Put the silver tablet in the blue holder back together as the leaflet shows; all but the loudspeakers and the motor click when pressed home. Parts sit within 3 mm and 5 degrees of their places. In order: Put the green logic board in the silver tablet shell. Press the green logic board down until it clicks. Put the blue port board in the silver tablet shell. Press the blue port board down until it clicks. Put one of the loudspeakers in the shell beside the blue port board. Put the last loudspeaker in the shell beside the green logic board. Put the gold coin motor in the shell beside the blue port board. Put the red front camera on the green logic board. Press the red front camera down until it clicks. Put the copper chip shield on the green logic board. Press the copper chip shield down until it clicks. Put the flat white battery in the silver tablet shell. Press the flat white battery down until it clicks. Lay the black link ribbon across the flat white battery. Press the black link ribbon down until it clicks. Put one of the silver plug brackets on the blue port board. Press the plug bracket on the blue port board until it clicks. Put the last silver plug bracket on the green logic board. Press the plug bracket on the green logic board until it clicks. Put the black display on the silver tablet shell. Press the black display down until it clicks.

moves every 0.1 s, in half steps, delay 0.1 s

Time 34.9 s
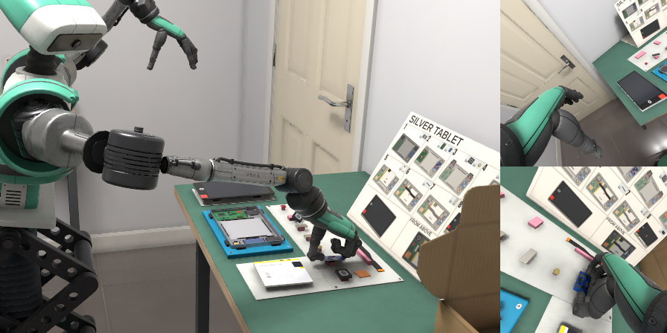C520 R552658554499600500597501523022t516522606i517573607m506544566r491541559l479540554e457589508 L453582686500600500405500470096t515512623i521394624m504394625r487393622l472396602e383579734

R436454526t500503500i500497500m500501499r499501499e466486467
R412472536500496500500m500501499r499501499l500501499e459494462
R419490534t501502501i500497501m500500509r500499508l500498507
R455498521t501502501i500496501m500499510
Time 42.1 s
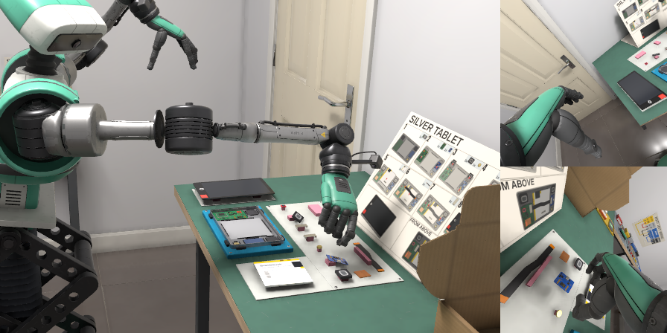C520 R551647555475596492526498403028t516517607i516577608m506544574r490540566l479539560e476590556 L453582686500600500405500470096t515512623i521394624m504394625r487393622l472396602e383579734

R504502501510462502500
R504504500510462502500
R504504500511460500500
R504506500511460500500e489486452
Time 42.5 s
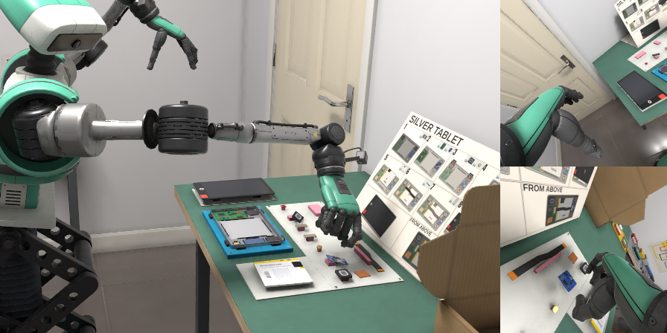C520 R552648555476597491553506416029t516516607i516577607m506544574r490540566l479539560e475586544 L453582686500600500405500470096t515512623i521394624m504394625r487393622l472396602e383579734

R504504500511462500500
R504506500510462502500
R506506500508462501500
R506506500508462501500
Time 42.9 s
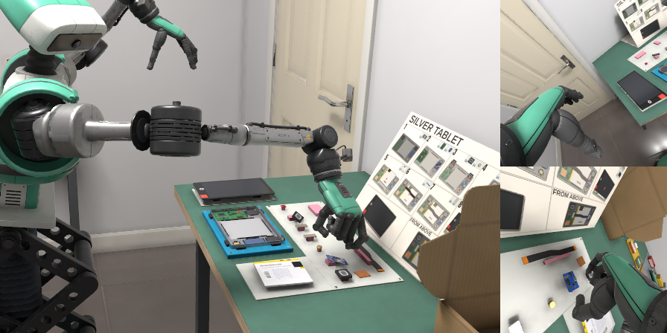C520 R553650555477597491574512434029t516516607i516577607m506544574r490540566l479539560e472584535 L453582686500600500405500470096t515512623i521394624m504394625r487393622l472396602e383579734

R504506500511462500500
R503506499511460500500
R503506499510460502500
R503504499510462502500
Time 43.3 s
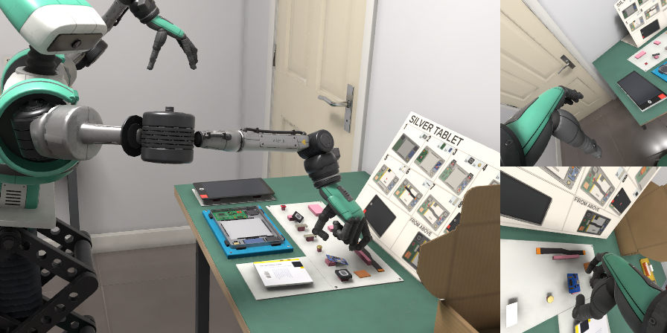C520 R554651555479597492589516458029t516516607i516577607m506544574r490540566l479539560e469585528 L453582686500600500405500470096t515512623i521394624m504394625r487393622l472396602e383579734

R502504501510462502500e485504472
R503506499511462500500
R503504499511462500500
R501504498510462502500
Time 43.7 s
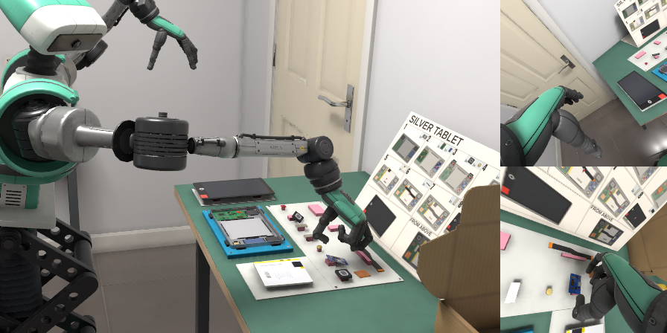C520 R555653555479598493597519485029t516516607i516577607m506544574r490540566l479539560e467586522 L453582686500600500405500470096t515512623i521394624m504394625r487393622l472396602e383579734

R500504500508464501500
R500506500506470500500
R500506500504480500500
R501504498504490500500
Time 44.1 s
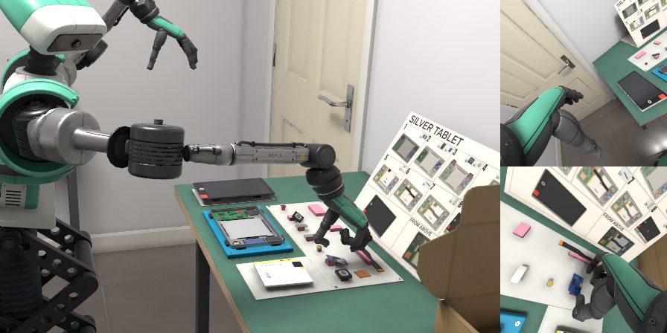C520 R555654555480598493597521509029t516516607i516577607m506544574r490540566l479539560e465589519 L453582686500600500405500470096t515512623i521394624m504394625r487393622l472396602e383579734

hold
R498500499500500500500
hold
R500500500
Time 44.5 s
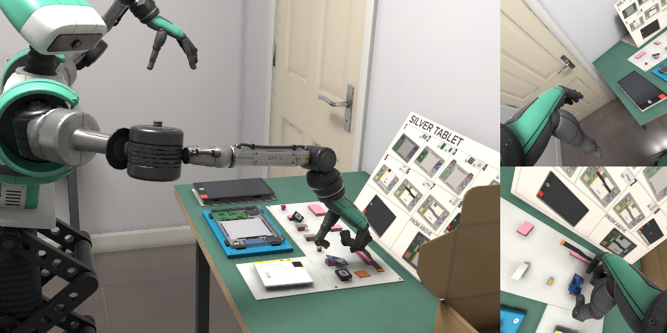C520 R555654555480598494597520512029t516516607i516577607m506544574r490540566l479539560e465589518 L453582685500600500405500470096t515512623i521394624m504394625r487393622l472396602e383579734

hold
hold
R498502499500504500500
R498506499500510500500e501492503
R498512499499520502500
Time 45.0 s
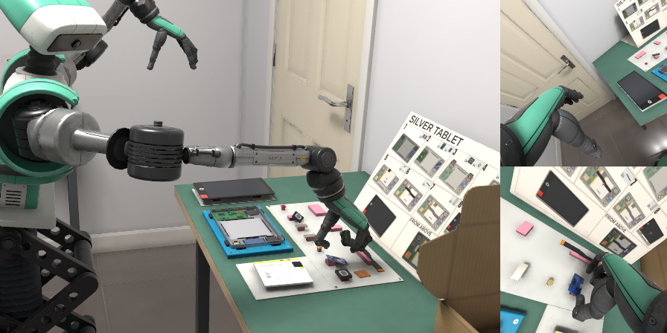C520 R555654555480598494597520511029t516516607i516577607m506544574r490540566l479539560e465589519 L453582686500600500405500470096t515512623i521394624m504394625r487393622l472396602e383579734

R499514502499526502500
R497520501497526501500
R498522499498522499500
R500518500
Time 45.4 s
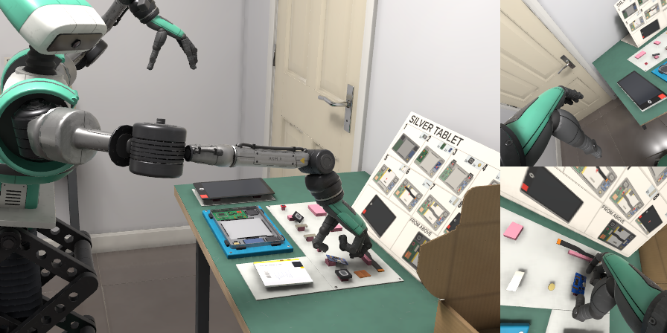C520 R554657555479598496598521495029t516516607i516577607m506544574r490540566l479539560e466589520 L453582686500600500405500470096t515512623i521394624m504394625r487393622l472396602e383579734

R500514500500504500500
hold
hold
hold
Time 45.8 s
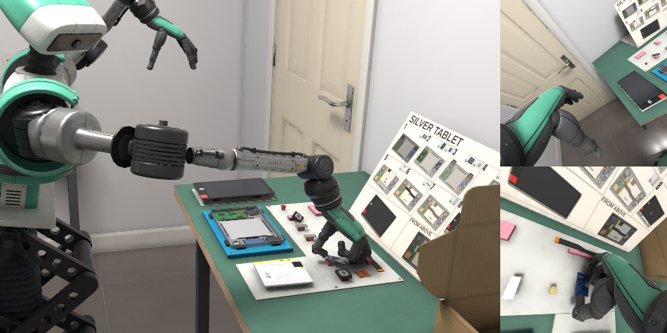C520 R554660555479598497597521490029t516516607i516577607m506544574r490540566l479539560e466590521 L453582686500600500405500470096t515512623i521394624m504394625r487393622l472396602e383579734

Rt501505500i501495501
hold
Ri501495500
Rt500499499i500499499
Rt500502499i500497498m500500499r500500499l500500499
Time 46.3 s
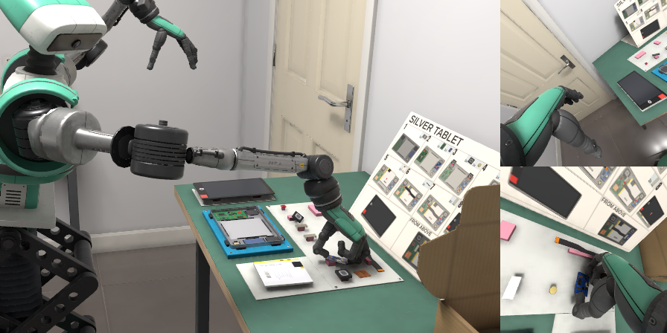C520 R555660555479598497597521490025t516519607i517574608m506544574r490540566l479539560e466590521 L453582686500600500405500470096t515512623i521394624m504394625r487393622l472396602e383579734

Rt500503499i500496499m500500497r500500497l501500497
hold
Rm500500497r500500497l501500497
Rm500500497r500500497l500500497
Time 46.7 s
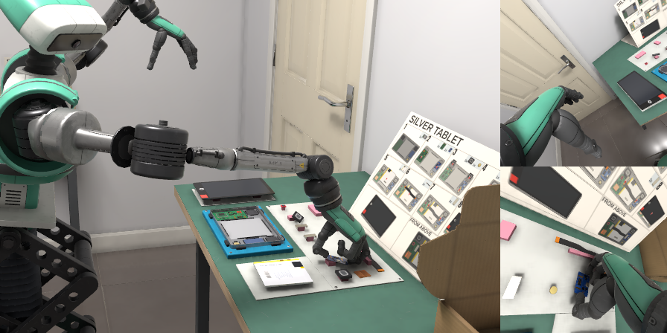C520 R554660555479598497597521490025t516519606i516574608m506544572r490540563l479539557e466590521 L453582686500600500405500470096t515512623i521394624m504394625r487393622l472396602e383579734

Rm500500497
Rm500500497r500500497l500500498
R500498500
Rm500500497r500501498l500501498
